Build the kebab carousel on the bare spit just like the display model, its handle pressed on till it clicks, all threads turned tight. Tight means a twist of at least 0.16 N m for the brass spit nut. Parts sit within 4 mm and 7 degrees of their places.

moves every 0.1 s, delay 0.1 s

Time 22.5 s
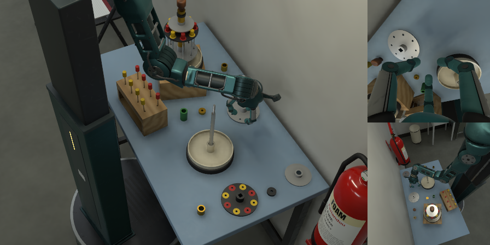C552 R557844536495599510440506420042t500471652i525515652m475515652e486781531

R507514555494484496500
R507516545495487497500
R505517530497491497500
R503516517499495498500
R502510507500498499500
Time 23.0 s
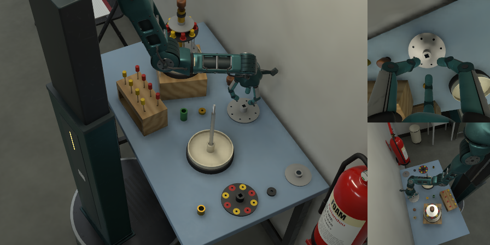C552 R561852559500600499461499408042t500471652i525515652m475515652e489780539

hold
hold
hold
R500501500500503500500
R500502500500507500500
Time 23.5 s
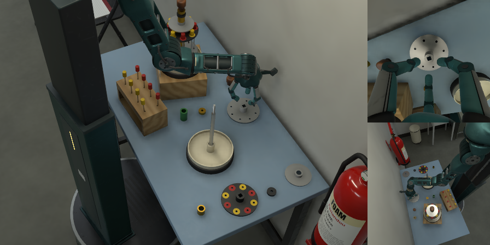C552 R561854560500600500462500408042t500471652i525515652m475515652e491780539

R500503500500510500500
R500503500500513500500
R500503500500516500500
R499503500500518499500
R499503500500519499500
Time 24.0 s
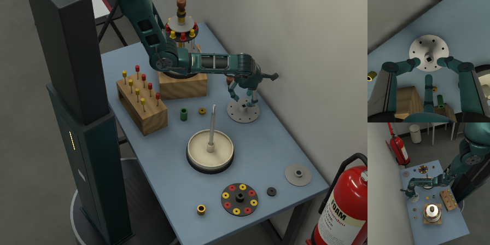C552 R561855560500600500442500419042t500471652i525515652m475515652e488781540

R500504500500518500500
R500507500500517500500
R500511500500514500500
R499516500500510500500
R500519499500506500500t500502500i498499500m502499500
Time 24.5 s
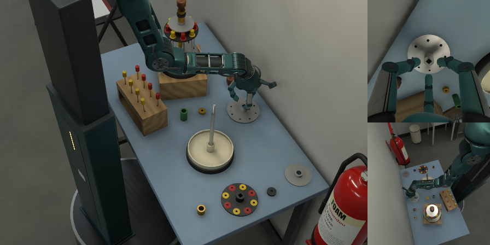C552 R561859560500600500421500439042t500471652i525515652m475515652e485782540

R500519500t500505500i497498500m504498500
R501514500
R501507500t500505500i497498500m504498500
Rt500505500i497498500m504498500
R499500500t500505500i497498500m504498500
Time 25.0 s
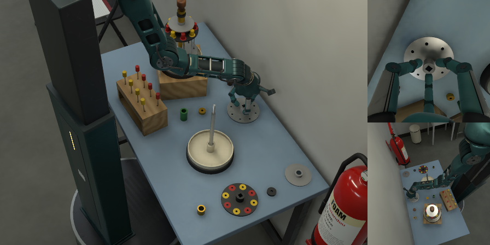C552 R561867560500600500418500442032t500476652i522513652m479512652e488781541

R499500500t500505500i497498500m504498500
Rt500499500i497498500m504498500
Rt500499500i497498500m504498500
Rt500504499i498499499m503498499
Rt500510497i491495496m509495496
R500499500t500514494i486492492m514492491
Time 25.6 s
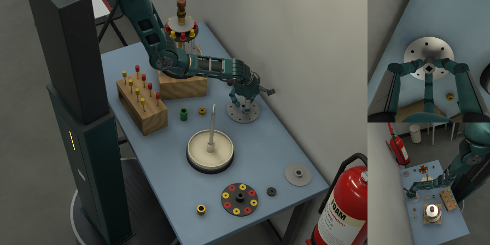C552 R561866560500600500418500442025t500479653i519511652m483510653e488781541

R500491500t500514494i484491492m516491491
R499481499t500513494
R498470494500502499500
R496461489500503500500m515492492
R494453482500505500500
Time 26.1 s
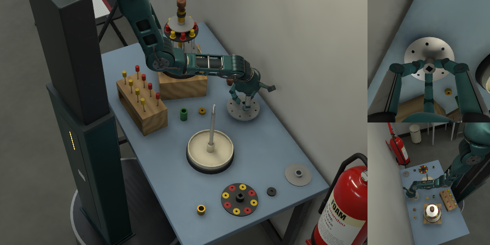C552 R561860559500600500418500443022t500481652i518510652m484509652e484782540

R492448477499506500500
R489445474499507500500
R489444473499508500500
R489444473499508501500
R489445473499507501500
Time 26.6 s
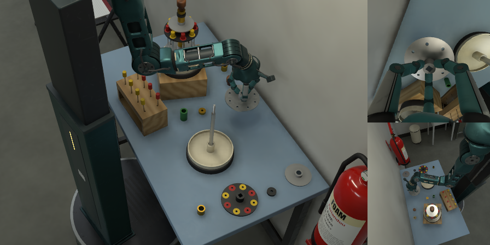C552 R556833547501600499412501452022t500481652i518510652m484509652e474784538

R489444473499507501500
R487445472498508501500
R484448469498508501500
R479452466499508501500i484492492m515493492
R472462462500508501500i484493492m515493492
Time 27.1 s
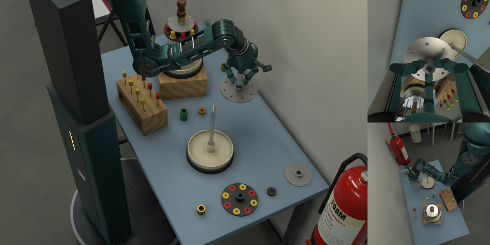C552 R549805533501600497406500465022t500481652i518510652m484509652e477783536

R466473459500508500500i484493492m515493492
R465486461500507501500i484493492m515493492
R468496467501505501500i484493492m515493492
R476504476501503501500i484493492m515493492
R485508485501502501500i484493492m515493492
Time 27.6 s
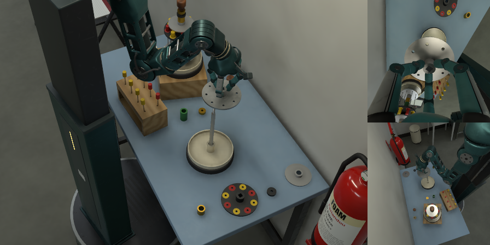C552 R532793513501600499403501477022t500481652i518510652m484509652e475783531

R493506493i484493492m516493492
Rt500513494i484493492m516494492
Ri484493492m516494492
Ri484493492m516494492
R500500500i484493492m516494492
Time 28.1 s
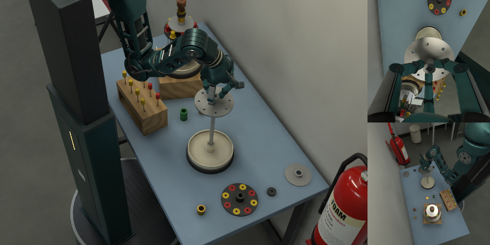C552 R528795510500600500402500479022t500481652i518510652m484509652e472784532

R500503500499500499500i484494492m516494492
R500505500498500498500i484494492m516494492
R500507500i484494492m516494492
R500509500i484494492m516494492
R500513500i484494492m516494492
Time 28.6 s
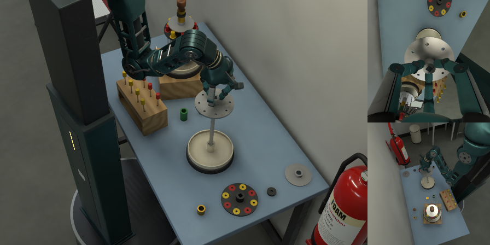C552 R528797509502600498402501479022t500481652i518510652m484509652e469784534

R500518500i484494492m516494492
R500519500i484494492m516495492
R499518501i484494492m516495492
R499514501i484494492m516495492
R500511500i483494492m516495492
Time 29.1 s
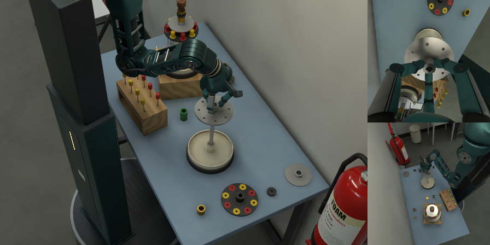C552 R529806509502600498402501479022t500481652i518510652m484509652e464784537

R500510500i483494492m516495492
R500511500501500499500i483495492m516495492
R500511500503500499500i483495492m516495492
R500511499505500498500i483495492m516495492
R499511498509499497500i483495492m516495492
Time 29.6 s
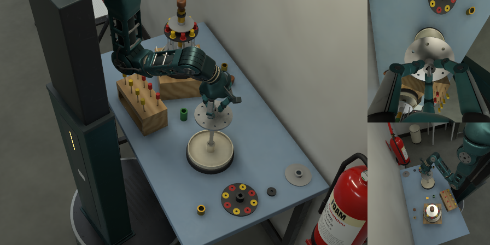C552 R529812510502600500402502479022t500481652i518510652m484509652e461784539

R499510498513499497500i483495492m516495492
R499509497517500496500i483495492m516495492
R499510497518500496500i484496493m517495492
R499511497518500495500i485496494m517495492
R499513497518500495500i485496495m518494492
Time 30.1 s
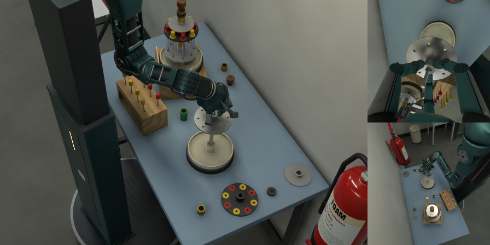C552 R528817509509597524403514481022t500481652i517510650m483510652e463784538

R499519498514500496500i486497495m518494491
R499526499510499498500i485497495m518494491
R499535500i485497495m518494491
R499542500i485497495m518494491
R499545500i485497495m519494490
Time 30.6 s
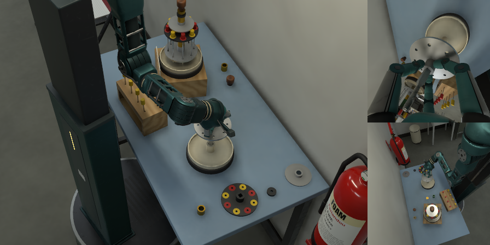C552 R528828508514589543404523484024t500481653i518510650m482511653e466784535

R499543500i485497495m520493490
R499535500i485497495m520493490
R499528500i485497495m520493490
R499521500i485497495m519494490
R499516501t500510495i489497496m514495493
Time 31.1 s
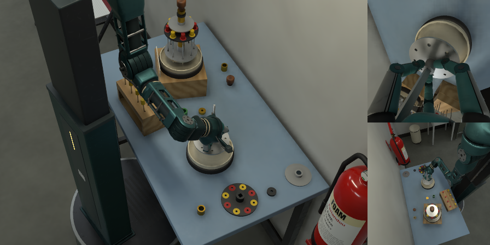C552 R528847508514589544404523484024t500481652i518510651m482511653e467784533

R499509501t500503499i496499499m505498498
Rt500499500i501500500m499500500
Rt500499500i501501500
Rt500499500i502501501m499501500
Rt500499499i502501500m498501499
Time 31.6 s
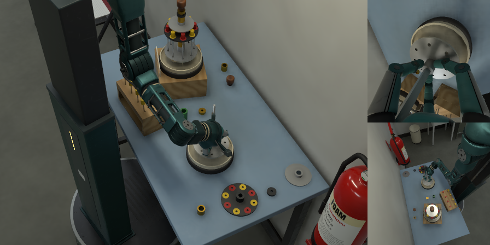C552 R528851508514589544404523484027t500479653i519511651m480511653e467784532

R500500500t500495499i505503500m496503499
Rt500494499i507504501
Ri509505502m498501500
Rt500499500i509505503
Ri510506503
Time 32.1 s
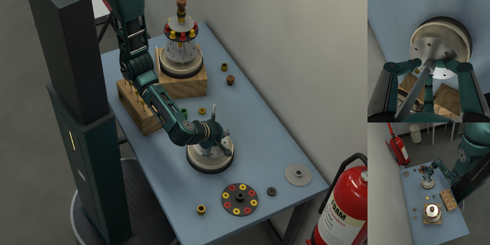C552 R528851508514589544404523484036t500473652i522513650m476514652e467784532

hold
Ri511506504
Ri511507504
Ri512507504
R500501500i512507504
R498495496i513507504
R497488491t500498501i515509504m498501500
R497484481500499500500t500498500i513507502
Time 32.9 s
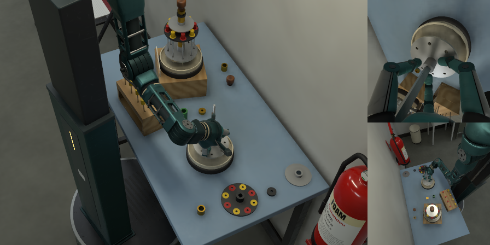C552 R528849507514589544404523484042t500473652i530517654m477513653e467784532

R501484473500496499500t500498500i502501500
R518485471500488496500i492495498
R537485477499479494500i488493498
R549485494498473492500i490494498
R550486513496471491500
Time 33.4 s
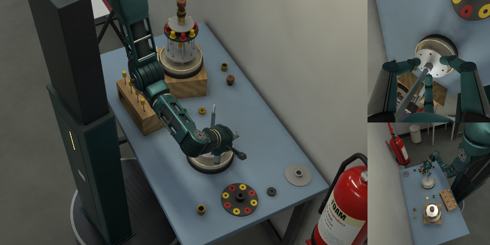C552 R537841496510589545412529463045t500471652i529517653m475515653e476781518

R541487535495473491500
R530487551494476491500
R517489561494479492500
R509492563494481492500
R502496563495482492500
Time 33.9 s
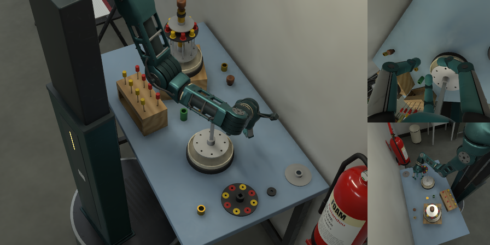C552 R554835518504592539442534426042t500471652i526515652m475515653e488779519

R498499563495482493500
R495503563496482493500
R492505564496481493500
R490507564497481493500
R489508563497482492500
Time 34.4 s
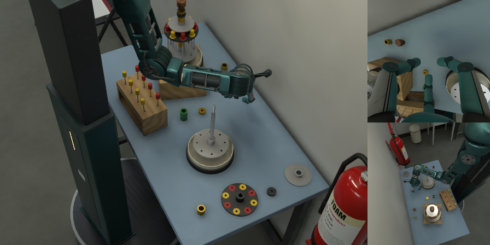C552 R552836551504595531475531408042t500471652i526515652m475515653e482782532

R490511561497482492500
R490512561497482492500
R491514561497482492500
R492516561497482491500
R494517561497482491500
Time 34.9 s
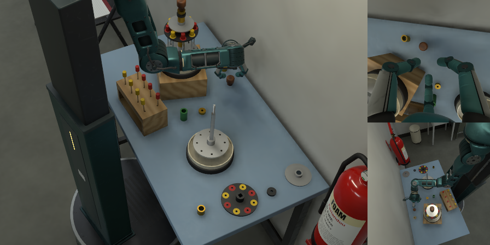C552 R547842583508596526511525404042t500471652i525515652m475515653e480783540

R495519559497482491500
R497520552497484492500
R497520543498487493500
R499518529499491495500
R499516517499495497500
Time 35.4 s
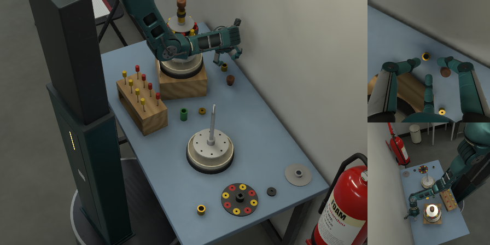C552 R545852611514596523541515410042t500471652i525515652m475515653e488780550

R500509507
R500503502
hold
hold
R501510499
R501520500
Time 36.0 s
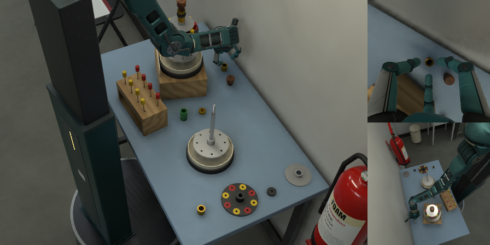C552 R545855614516596523544514411042t500471652i525515652m475515653e491778554

R501524500
R501522500t500502500i498499500m503498500
R500519500t500505500i496498500m505497500
R500514500i496498500
R499507500t500505500i496498500m505497500
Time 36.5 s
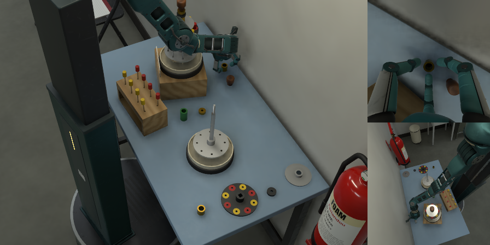C552 R546866613515596523543514411038t500473652i524514652m477513653e498775558

R500502500t500505500i496498500m505497500
R499501500500499500500t500505500i496498500m505497500
R500500500t500505500i496498500m505497500
Rt500505500i496497500m505497500
Rt500503499i496498498m504497498
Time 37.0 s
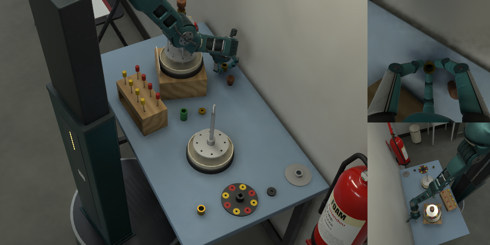C552 R545868613515596523544514411025t500480653i519511653m483510653e500773559

Rt500507496i490494495m510494494
Rt500512494i484491491m516491490
R500498500t500512494i483490491m516491490
R500491500
R500483498500501500500m514492492
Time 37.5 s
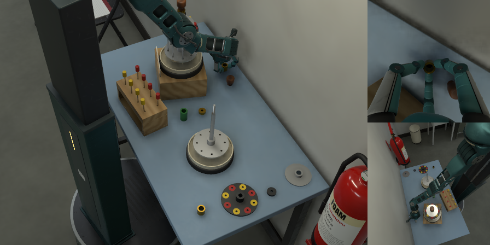C552 R545868613515596523544514411021t500482652i518510652m485508652e500773559

R500475489500503500500
R500469478499506501500
R500466465499510501500
R500465455499513501500
R499466450499515502500
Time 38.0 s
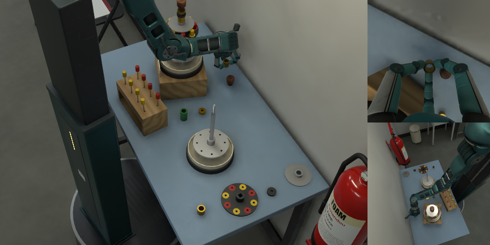C552 R546854605516596521536514408021t500482652i518510652m486508652e486781549

R499466448498516502500
R498466448498517502500
R496466448498518502500
R495466449498518503500
R494466449498519502500
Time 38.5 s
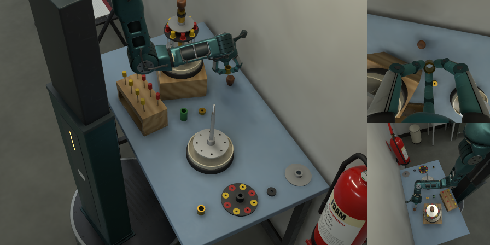C552 R544836578518597514508513401021t500482652i518510652m486508652e470784539

R493466449498520502500
R491467448498520502500
R490467448499520501500
R489467448499521500500
R488467448499521500500
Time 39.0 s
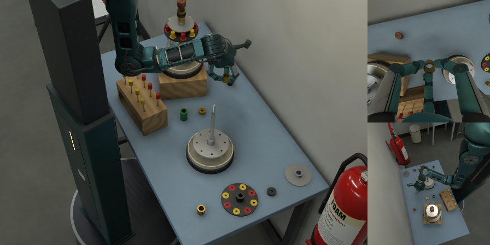C552 R540818551519598506473511404021t500482652i518510652m486508652e462784538

R487468448499521499500
R486470448499522498500i484489491m514493493
R485471449499522498500
R486475453498521498500i484489491m514493493
R488480460498518497500i484489491
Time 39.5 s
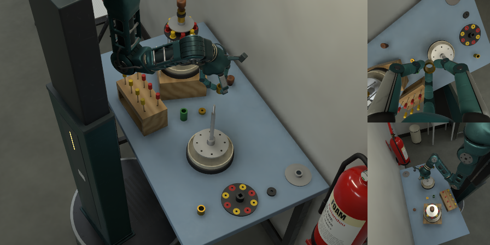C552 R532802524523597498439513422021t500482652i518510652m485508652e461784539

R490490469498513498500i484489491
R493497479499509498500i484489491
R497500489499505499500i484489491m514493493
R499500496i484489491
Rt500510495i487490492m512494494
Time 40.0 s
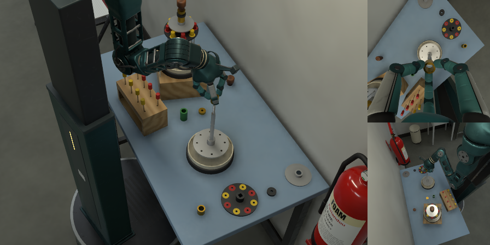C552 R528797510525596491424514436021t500482652i518510652m485508652e462784539

Rt500508497i489492494m509496496
R500501500i489492494m509496496
R500505500i489492494m509496495
R500510501t500508496i489492494m510496495
R500514501i489492494m510496495
